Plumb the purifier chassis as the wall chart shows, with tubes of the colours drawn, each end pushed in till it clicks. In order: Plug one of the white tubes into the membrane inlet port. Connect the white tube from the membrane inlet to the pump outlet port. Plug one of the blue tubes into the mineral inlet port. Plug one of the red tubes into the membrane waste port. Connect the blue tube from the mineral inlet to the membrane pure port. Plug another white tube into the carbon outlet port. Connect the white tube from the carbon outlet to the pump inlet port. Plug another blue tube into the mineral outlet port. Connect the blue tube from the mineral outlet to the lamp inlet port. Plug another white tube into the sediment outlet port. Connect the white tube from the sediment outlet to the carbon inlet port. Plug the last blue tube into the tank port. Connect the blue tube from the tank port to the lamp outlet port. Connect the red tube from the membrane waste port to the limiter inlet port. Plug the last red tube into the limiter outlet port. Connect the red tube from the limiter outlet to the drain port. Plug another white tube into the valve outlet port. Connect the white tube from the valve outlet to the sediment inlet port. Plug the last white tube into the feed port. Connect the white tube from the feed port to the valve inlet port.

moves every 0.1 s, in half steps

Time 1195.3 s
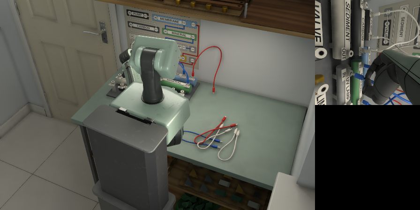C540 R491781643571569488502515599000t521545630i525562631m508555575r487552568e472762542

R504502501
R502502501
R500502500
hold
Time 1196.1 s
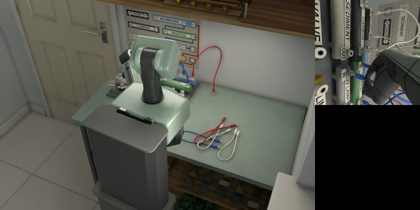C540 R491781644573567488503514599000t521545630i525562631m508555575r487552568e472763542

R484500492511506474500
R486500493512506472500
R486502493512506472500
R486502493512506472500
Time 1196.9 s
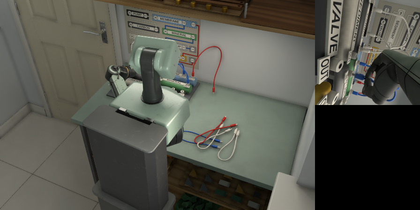C540 R486780641591541491513494599000t521545630i525562631m508555575r486552568e463766537

R502502501500500506500
hold
hold
hold
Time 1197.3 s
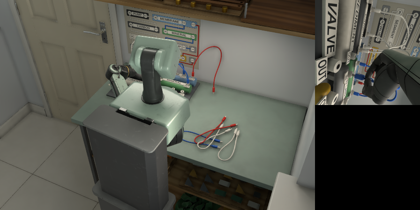C540 R486780641590544491513494599000t521545630i525562631m508555575r487552568e463766537

hold
R503510497
R505516498
R503522499
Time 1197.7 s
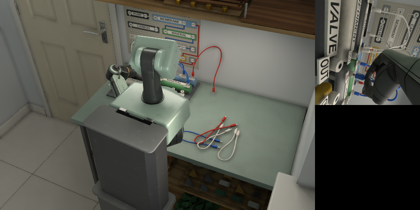C540 R486781641590544491513494599000t521545630i525562631m508555575r487552568e463766536

R503526499
R503528499
R504532499
R502534501
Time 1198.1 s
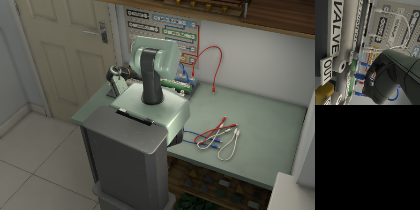C540 R487782641590544491513493599000t521545630i525563631m508555575r487552568e463766536

R500536500
R498538499
R498538499
hold
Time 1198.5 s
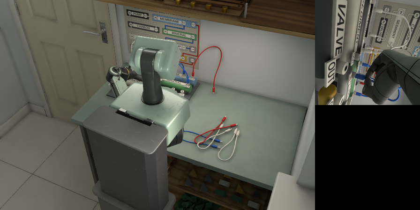C540 R486783641590544491513493599000t521545630i525563631m508555575r487552568e463766536

R504530499
R504522499
R504512499
R504506499
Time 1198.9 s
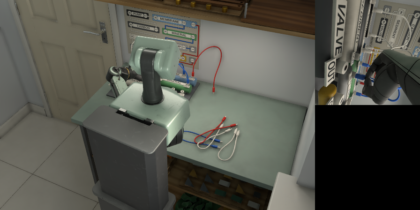C540 R486783641589544491513494599000t521545629i525563631m508555575r487552568e463767536

R504502499
R504502499
hold
hold
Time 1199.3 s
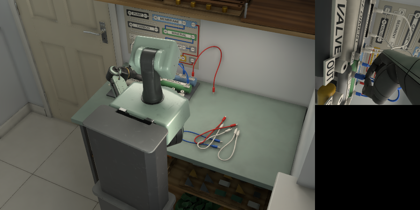C540 R486782641590544491513494599000t521545630i525563631m508555575r487552568e463767536

R504504499
Rt504518488i503486488m500499503r500499502
Rt502501497i500503496m500499504r500497508
Rt501490499i498515499m500500509r500499508
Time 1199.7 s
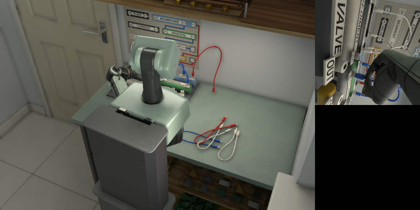C540 R486782641590543491513495599000t521545628i525565630m508554578r487550571e463767536

R502502501t501487500i497516500m500498510r500499507
R499502502t501487502m500498506r500499505
Rt500495501i499504501m500499504
Rt500500501m500501503r500499502
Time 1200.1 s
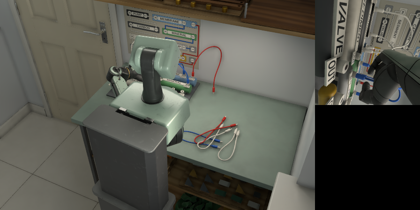C540 R486783641590543490513495599015t522532629i523580630m508552587r487549579e464767536

Rt500501500i500499500
hold
R498498499
R494496500
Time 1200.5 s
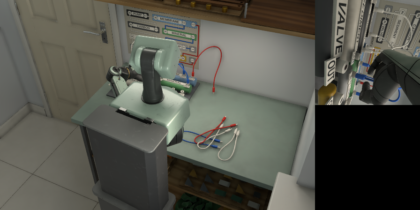C540 R486783641590543491513495599014t522533629i523580631m508553590r487548580e463767536

R487492500
R481488500
R478486497501500503500
R477486492504502508500
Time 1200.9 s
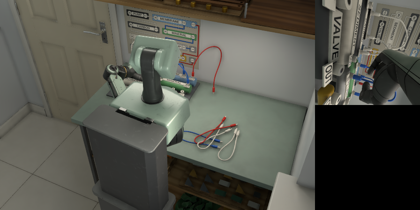C540 R482780640589545491513494599014t522533629i523580631m508553590r487548580e461765537

R477486486506504513500
R482488477510504520500
R488492468511504525500
R497498459511504529500
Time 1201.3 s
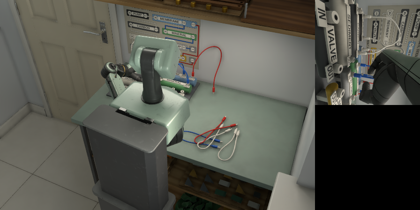C540 R478778635580559493517489598014t522533629i523580630m508553590r487548580e461769534

R509502450512504534500
R519508445512504534500
R526510443509504535500
R529512440509502535500
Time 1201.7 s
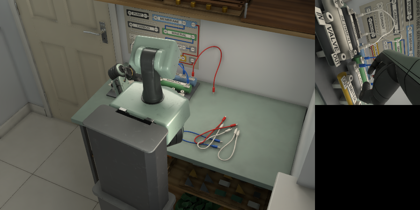C540 R481781623562579498522486596014t522533629i523580630m508553590r487548580e467780525

R532514439509502535500
R537518436507504536500
R540518438506504538500
R543518437505502535500
